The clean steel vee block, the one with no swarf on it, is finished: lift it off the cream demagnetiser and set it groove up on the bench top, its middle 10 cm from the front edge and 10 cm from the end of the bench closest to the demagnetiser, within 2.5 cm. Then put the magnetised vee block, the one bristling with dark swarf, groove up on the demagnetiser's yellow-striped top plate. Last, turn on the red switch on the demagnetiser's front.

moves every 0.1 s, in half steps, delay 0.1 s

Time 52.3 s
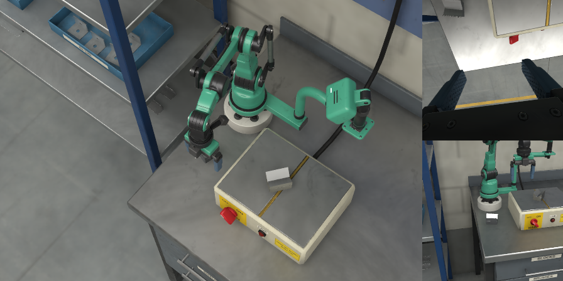C563 R481886438500600500578500437076

hold
R513508500500506500500
R531518501500512500500
R555532502500522500500
R575542501500530500500
R588550501500536500500
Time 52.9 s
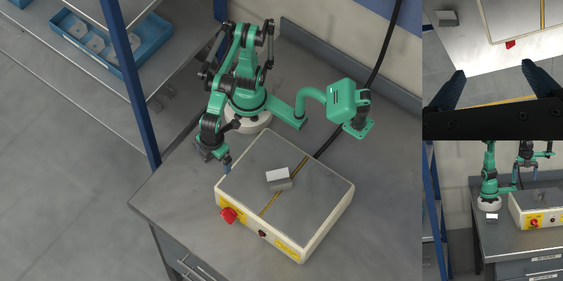C563 R489890438500600500570500429076

R591552502500538500500
R592552503500538500500
R594552502500538497500
R591552502500538497500
R588550501500538500500
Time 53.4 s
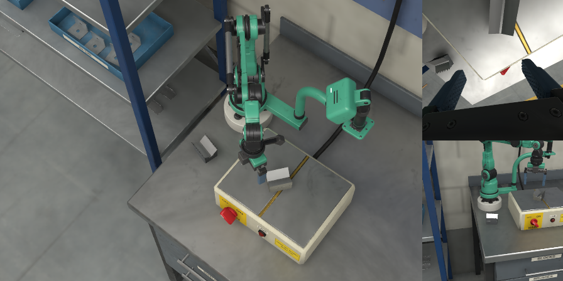C563 R513904438500600500542500409076

R575544501500532500500
R557532501499524498500
R534518501500514497500
R516508500
hold
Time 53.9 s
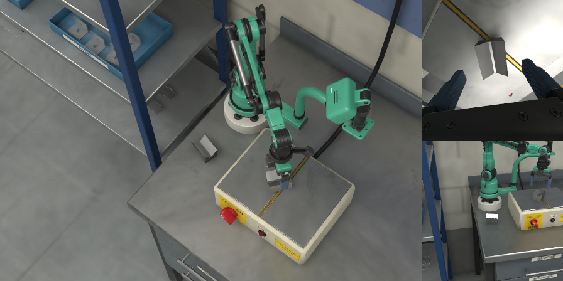C563 R528912439500600500522500402076

R500500500500500500500
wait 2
R500510500
R499526498
R497540500
R497546500500502500500
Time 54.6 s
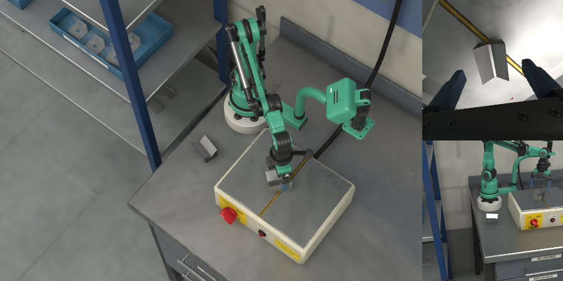C563 R528916439500600500522500402076

R497544500
R497536500
R497522500
hold
R500502500
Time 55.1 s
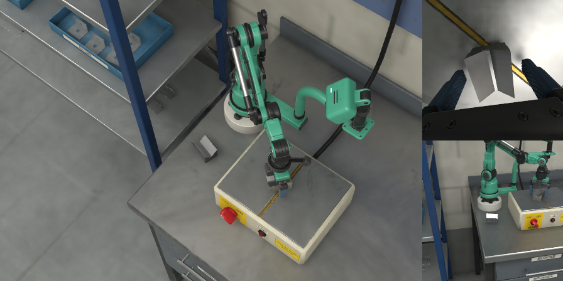C563 R527925439500600500521500402076

R500500500500500500460
R500500500500500500460
R500500500500500500460
R500500500500500500460
R500500500500500500460
R500500500500500500490
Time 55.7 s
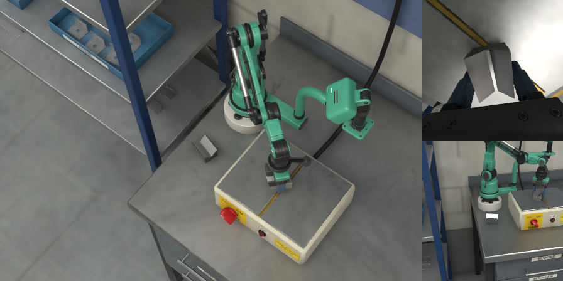C563 R527925439500600500521500402044

R500500500500500500490
R500486500500500500490
R500464500
R500450500
R500444500
R500460500
R500480500
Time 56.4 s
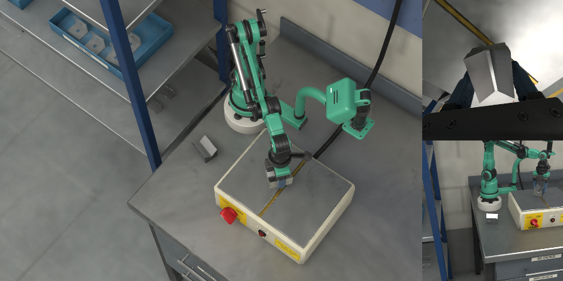C563 R527917439500600500521500402044

hold
hold
R497496500500502500500
R483484501500510500500
R464474503500520500500
R438478506500532500500
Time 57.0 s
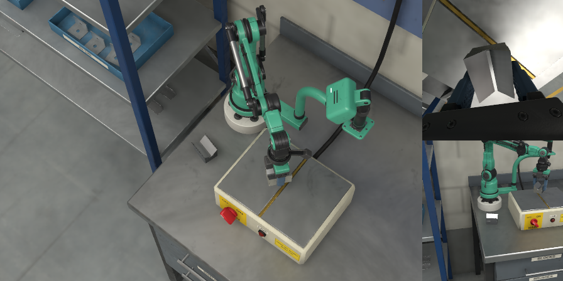C563 R526914439500600500518500402044

R420492505500538500500
R413504506500538500500
R411508507500538500500
R409512508501540502500
R411514507501540502500
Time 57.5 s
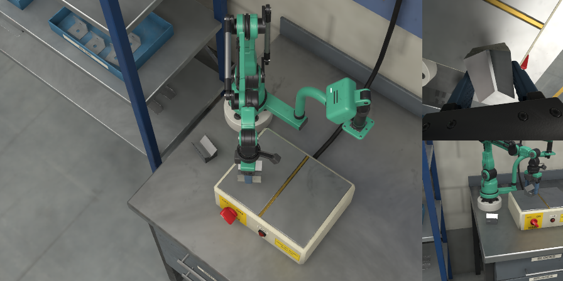C563 R506912440501600500486500401044

R413516506498540501500
R413520506498540501500
R413524506500540500500
R415528506500540500500
R418534506500540500500
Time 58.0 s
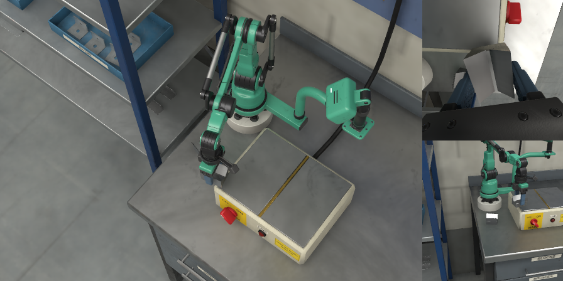C563 R483918442500600500452500412044

R421542507501540502500
R427550505501540502500
R434558504500538500500
R444572504500528500500
R451584503500516500500
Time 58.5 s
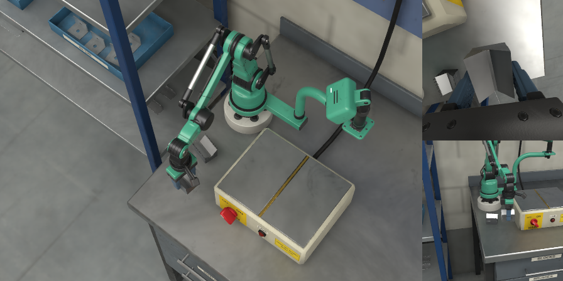C563 R464930443500600500425500434044

R468582502
R483576501
R493556501
R497538500
R500518500
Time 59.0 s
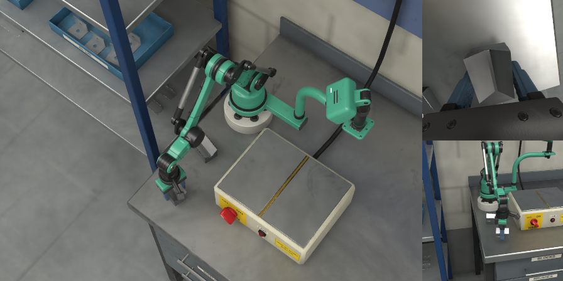C563 R456951444500600500420500440044

R502510499500500500532
hold
hold
R500502500
hold
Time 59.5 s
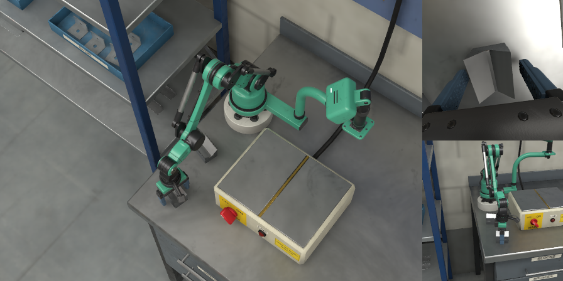C563 R456954444500600500420500440076

hold
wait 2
R500480500
R502458503
R513442520
R525438541
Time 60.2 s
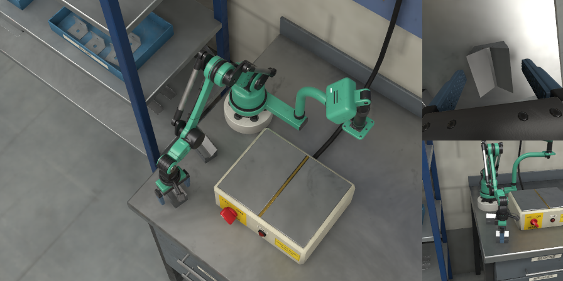C563 R456950444500600500420500440076

R539454561
R548474577500502500500
R553490583
R554498584500502500500
R553502583
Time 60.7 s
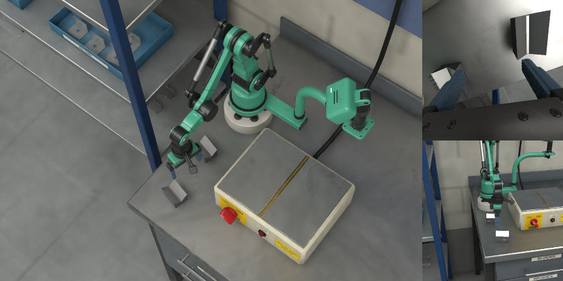C563 R466940460500600500420500440076

R548502577
R539502561502502499500
R526502543
R515502522
hold
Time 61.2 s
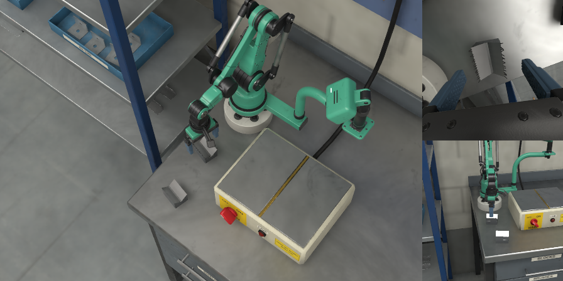C563 R477941477500600500419500441076

R500500500
hold
R500502500
R500516500
R499532498500502500500
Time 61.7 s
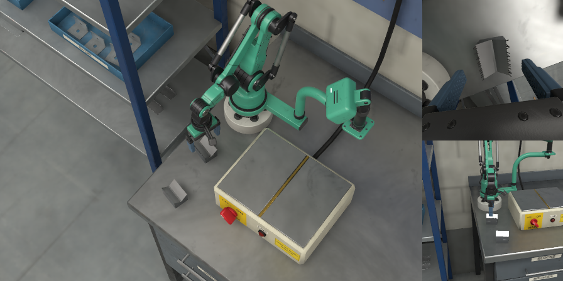C563 R478941478500600500419500441076

R498544497
R498548497
R498542497
R499532498
R500518500
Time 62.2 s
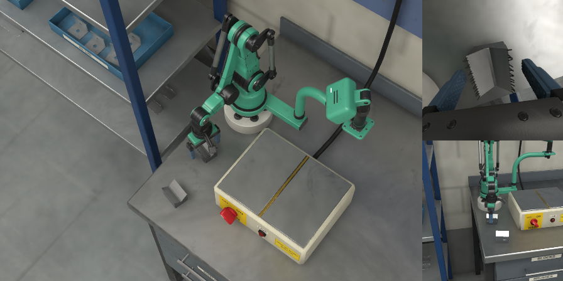C563 R477952478500600500418500442076

hold
hold
R500500500500500500460
R500500500500500500460
R500500500500500500460
R500500500500500500460
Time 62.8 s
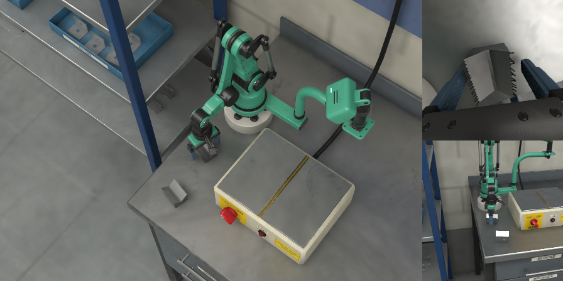C563 R477954478500600500418500442063

R499500498500500500460
R500500500500500500490
R500496500500500500490
R500480500500500500490
R499462498
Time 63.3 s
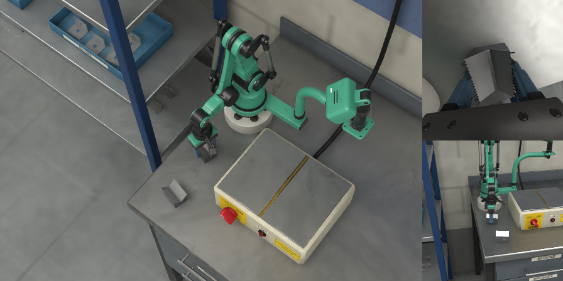C563 R477953478500600500418500442044

R500444500
R500430500
R501436502
R501450502
R500470500
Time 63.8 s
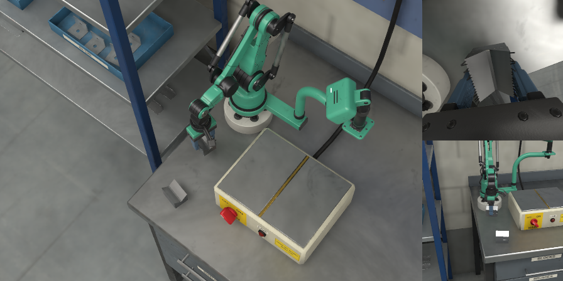C563 R477940478500600500418500442044

hold
hold
hold
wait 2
R502476496500498500500
R509454493500496500500
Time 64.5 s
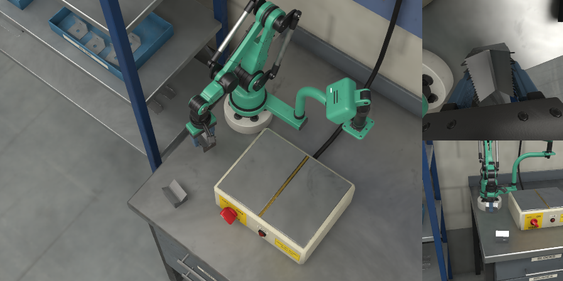C563 R477936478500600500418500442044

R527438479500492500500
R547436465500490500500
R564440452500490500500
R573452444500490500500
R579466439500488500500
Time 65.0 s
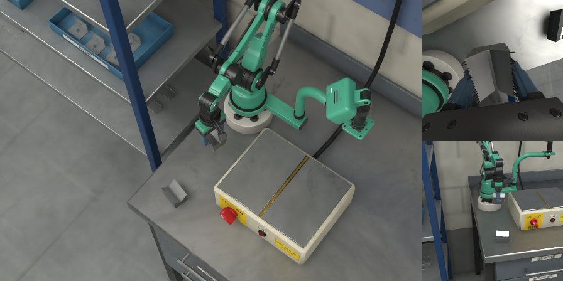C563 R486922471500600500422500437044

R581474438499488498500
R584480436499488498500
R583484434499490498500
R584488433500490500500
R586492434500488500500
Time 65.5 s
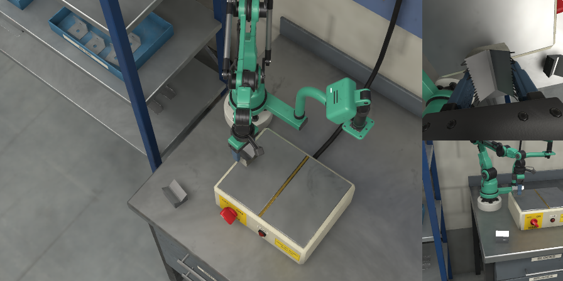C563 R507916455500600500429500429044

R586500434500488500500
R581508438499490498500
R564520449499492498500
R545532464
R525534480
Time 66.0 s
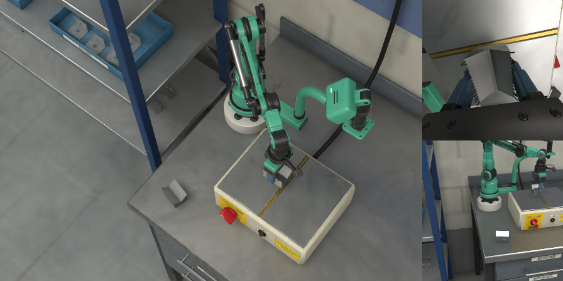C563 R528918440500600500436500423044

R509528493
R502518499
R500512500500500500532
hold
R500502500
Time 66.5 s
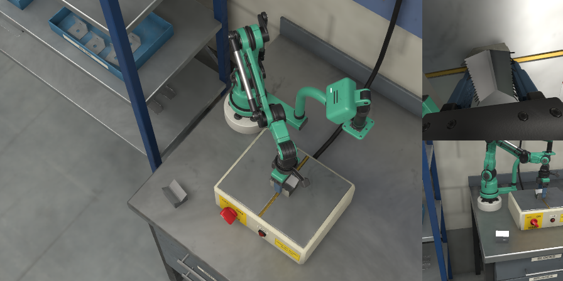C563 R531925437500600500437500423044

hold
hold
hold
hold
hold
R499476498
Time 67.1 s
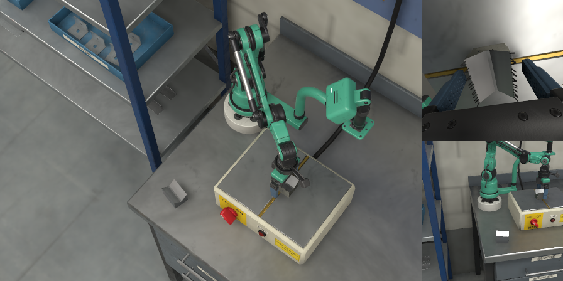C563 R531925437500600500437500423076

R493452498
R465442492
R434444484500500500460
R407462477500500500460
R396486475500500500460
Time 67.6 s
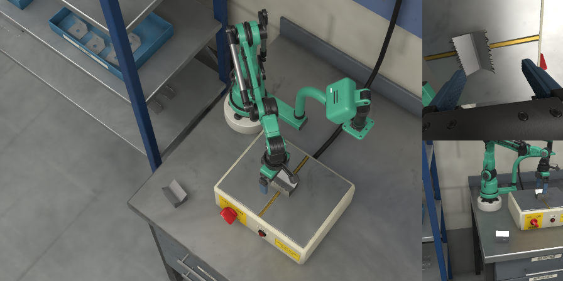C563 R522913435500600500437500423076

R389502473
R391512472500500503460
R392526474500500503460
R400544477500500500464
R420568487
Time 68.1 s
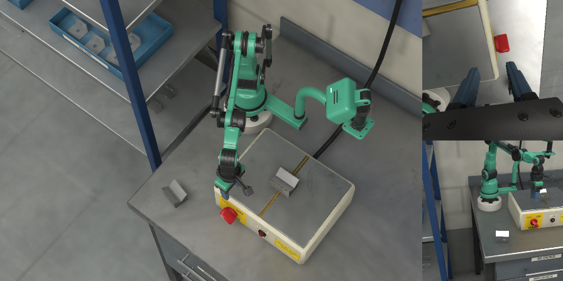C563 R494915428500600500437500423036

R444590494
R474598503500500503500
R496592508
R506574508
R508550507
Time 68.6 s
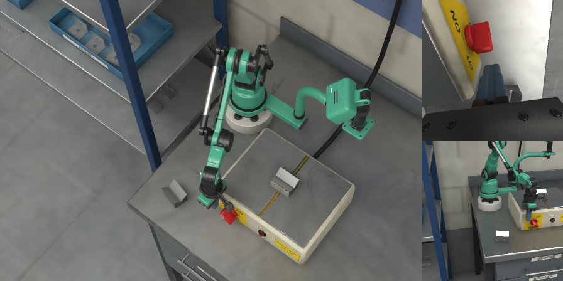C563 R485938428500600500437500423000

R505524503
R503508500
hold
R500500500
R500498500
R508498494
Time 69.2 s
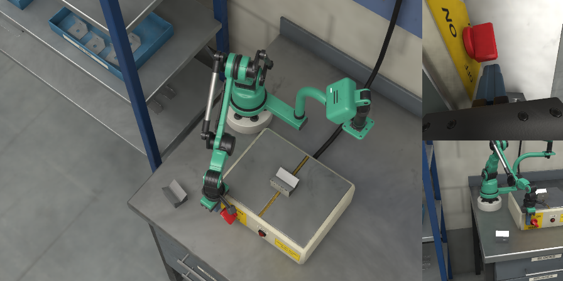C563 R486943428500600500437500423000

R516498488
R518496483
R518492483
R522490480
R523492481
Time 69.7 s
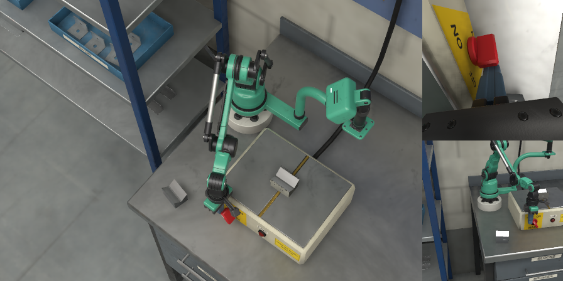C563 R488941426499600501437500423000

R520494484
R519498485
hold
hold
R505500496
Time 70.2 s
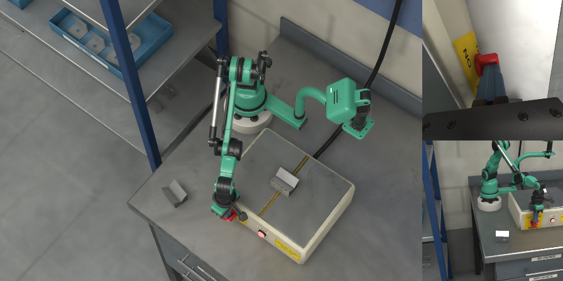C563 R493940422499600501437500423000

hold
R503498498
R496482501
R485462504
R477436506
R473420504500500500540
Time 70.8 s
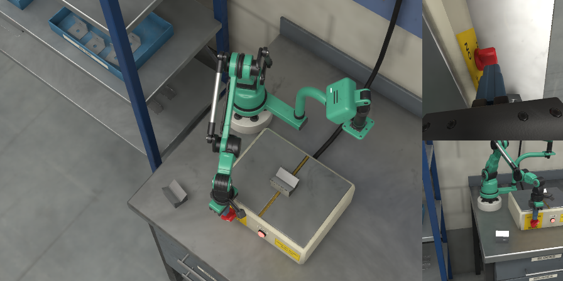C563 R491934423500600500437500423000

R473412501500500500540
R474416500500500500540
R479430499500500500540
R484450500500500500540
R492474499500498500540
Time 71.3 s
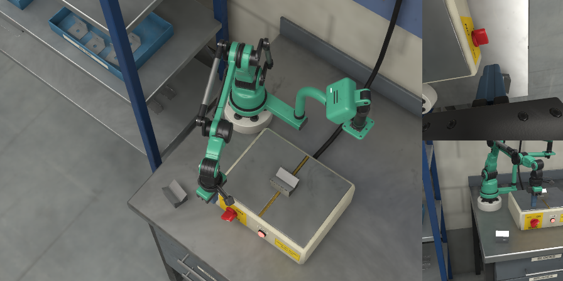C563 R485914423500600500437500423000

R497492500500500500540
R500500500500500500540
R500500500500500500540
R500500500500500500540
R500500500500500500530
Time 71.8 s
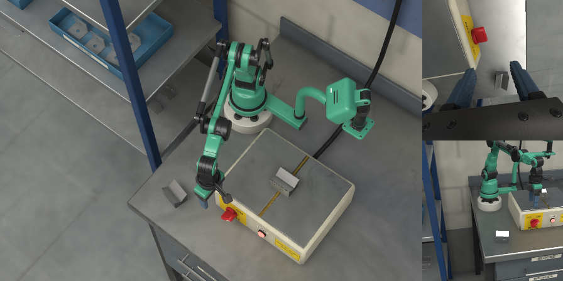C563 R484912423500600500437500422056

hold
hold
hold
hold
hold
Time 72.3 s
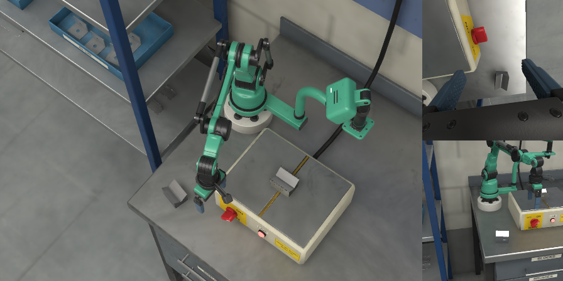C563 R484912423500600500437500422076

hold
hold
hold
hold
hold
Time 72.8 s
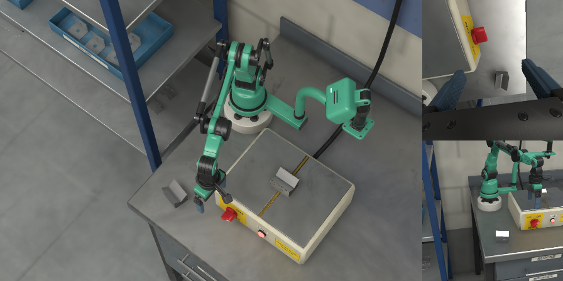C563 R484912423500600500437500422076

done
